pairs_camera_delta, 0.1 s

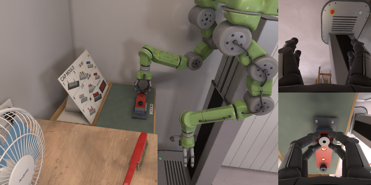R 20 -12 1217, -9 84 53, 100 9 3, 18, tips 18 -17 147, 18 17 147, -18 18 147, -18 -18 147. L 260 342 1061, 8 85 53, 0 -53 85, 126, tips 18 74 147, 18 -74 147, -18 -74 147, -18 74 147. Base. Camera 1520, 10 -84 -53

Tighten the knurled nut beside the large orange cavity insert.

R: position x=+0 y=+0 z=+0 rotation rx=+2.9 ry=-25.7 rz=-16.1 grip=+1 thumb thumb_x=+0 thumb_y=+0 thumb_z=+0 index index_x=+0 index_y=+0 index_z=+0 middle middle_x=+0 middle_y=+0 middle_z=+0 ring ring_x=+0 ring_y=+0 ring_z=+0 | L: position x=+0 y=+0 z=+0 | base forward=+0 left=+0 turn_left=+0.0
